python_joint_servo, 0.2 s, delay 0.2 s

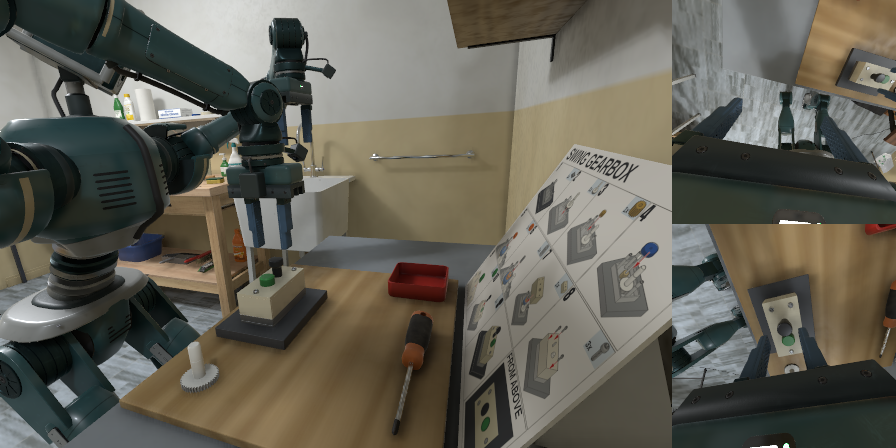R joints 133 20 -127 103 -52 67 -20, 427 -85 993, 0 -1 -100, 99 -16 1, 40. L joints 125 41 -90 99 120 -107 -127, 399 174 1146, 0 0 -100, -16 -99 0, 110. Torso joints 337. Base. Camera 641 -580 1159, -20 94 -26, 98 20 -6
right.servo_j([2.326, 0.355, -2.223, 1.791, -0.908, 1.176, -0.346])
right.gripper.move(0.040)
left.servo_j([2.184, 0.715, -1.578, 1.723, 2.103, -1.874, -2.213])
left.gripper.move(0.110)
torso.move(0.337)
base.move(0.000, 0.000, 0.000)

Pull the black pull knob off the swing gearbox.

right.servo_j([2.267, 0.340, -2.252, 1.809, -0.962, 1.104, -0.318])
left.servo_j([2.184, 0.715, -1.578, 1.724, 2.103, -1.875, -2.212])
